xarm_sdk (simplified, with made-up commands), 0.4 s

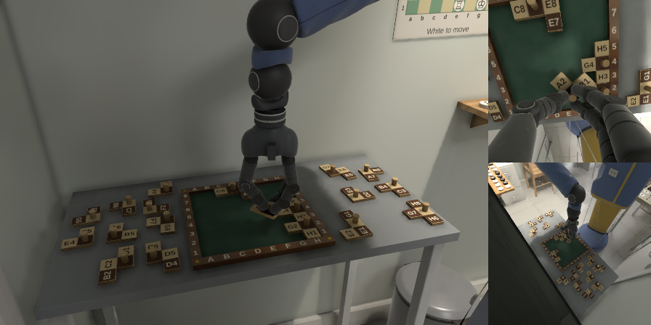R 634 -110 78, 0 0 -100, -53 -85 0, 1, tips 0 -12 177, 15 12 179, -15 11 179. Camera 96 300 514, 75 -49 -45, -56 -83 -2
arm.set_servo_cartesian([634.1, -110.5, 78.3, -179.8, -0.2, -32.2])
arm.set_gripper_position(7)
arm.move_thumb(0.0, -12.3, 177.3)
arm.move_index(15.2, 11.7, 178.6)
arm.move_middle(-15.2, 11.3, 178.6)

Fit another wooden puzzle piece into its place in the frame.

arm.set_servo_cartesian([642.3, 9.2, 76.4, -179.6, 0.5, -63.4])
arm.set_gripper_position(0)
arm.move_thumb(0.0, -9.0, 176.2)
arm.move_index(15.2, 9.8, 178.3)
arm.move_middle(-15.2, 8.9, 178.2)
